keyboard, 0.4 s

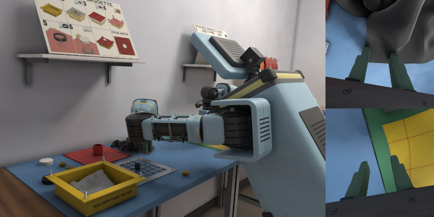R 251 327 1394, 1 100 1, 67 -1 74, 35. L -58 392 1257, 0 100 0, 44 0 90, 32. Base. Camera 410, 1 15 99, 100 -4 0

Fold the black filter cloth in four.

L> f6
